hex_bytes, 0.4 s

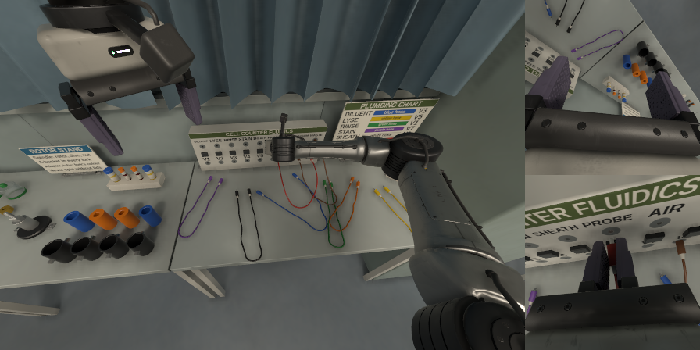R 52 443 567, -7 56 83, 100 0 9, 12. L -143 128 207, 0 100 0, -76 0 -65, 94. Base. Camera 605, 0 74 67, 100 0 0

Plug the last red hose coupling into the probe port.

8487FF870800800800FEE800800800800800800000800800800
